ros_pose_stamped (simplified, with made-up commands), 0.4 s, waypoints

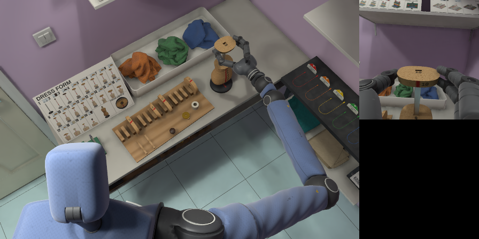R 1003 -250 339, 73 68 -1, 68 -73 0, 89, tips 0 -60 177, 15 52 178, -15 51 178. Base. Camera -58 -271 1668, 44 12 -89, 16 -99 -5
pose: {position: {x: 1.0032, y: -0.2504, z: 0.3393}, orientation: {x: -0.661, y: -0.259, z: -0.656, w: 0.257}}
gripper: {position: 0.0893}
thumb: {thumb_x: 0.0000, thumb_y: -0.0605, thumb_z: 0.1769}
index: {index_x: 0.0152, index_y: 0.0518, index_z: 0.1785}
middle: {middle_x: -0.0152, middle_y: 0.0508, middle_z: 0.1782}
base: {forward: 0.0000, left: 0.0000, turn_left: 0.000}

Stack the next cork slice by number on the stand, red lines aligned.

pose: {position: {x: 1.0030, y: -0.2508, z: 0.3296}, orientation: {x: -0.661, y: -0.259, z: -0.655, w: 0.257}}
gripper: {position: 0.0746}
thumb: {thumb_x: 0.0000, thumb_y: -0.0535, thumb_z: 0.1770}
index: {index_x: 0.0152, index_y: 0.0465, index_z: 0.1782}
middle: {middle_x: -0.0152, middle_y: 0.0457, middle_z: 0.1781}
base: {forward: 0.0000, left: -0.0001, turn_left: 0.000}
